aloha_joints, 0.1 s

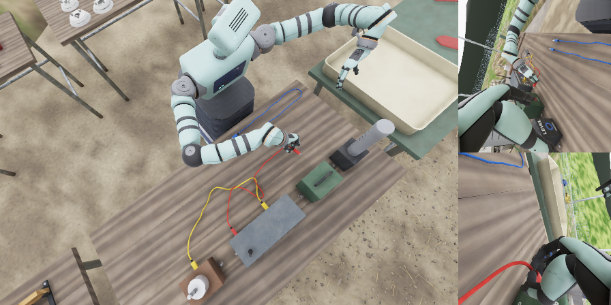R joints 102 52 -69 101 95 -58 -8, 604 -3 93, 48 -2 -88, 2 100 -1, 0, tips 14 30 90, 18 44 92, 6 38 53. L joints 87 87 -33 92 154 -103 -28, 549 298 251, 34 0 -94, 0 100 0, 81, tips 13 10 103, 18 -89 104, 3 -90 105. Torso joints 111. Base. Camera 736 -359 944, -33 15 -93, 61 78 -10
[1.521, 1.520, -0.569, 1.597, 2.692, -1.792, -0.497, 1.00, 0.013, 0.010, 0.103, 0.018, -0.089, 0.104, 0.003, -0.090, 0.105, 1.775, 0.910, -1.203, 1.758, 1.663, -1.006, -0.131, 0.00, 0.014, 0.030, 0.090, 0.018, 0.044, 0.092, 0.006, 0.038, 0.053, 0.111, 0.000, 0.000, 0.000]

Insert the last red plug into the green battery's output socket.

[1.520, 1.520, -0.569, 1.598, 2.693, -1.791, -0.498, 1.00, 0.013, 0.010, 0.103, 0.018, -0.089, 0.104, 0.003, -0.090, 0.105, 1.717, 0.855, -1.196, 1.643, 1.667, -0.953, -0.283, 0.00, 0.016, 0.037, 0.087, 0.018, 0.038, 0.088, 0.006, 0.038, 0.054, 0.111, 0.000, 0.000, 0.000]
